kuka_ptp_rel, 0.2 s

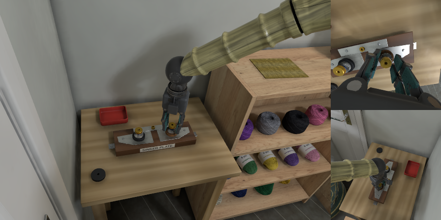R joints 141 15 25 104 -36 -49 83, 731 -132 901, 0 0 -100, -71 -70 0, 36. Torso joints 501. Base. Camera 242 250 1512, 61 -43 -66, -52 -85 7

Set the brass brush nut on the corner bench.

PTP_REL {A1 1.75, A2 -4.38, A3 -4.47, A4 -0.06, A5 7.64, A6 2.64, A7 17.67}
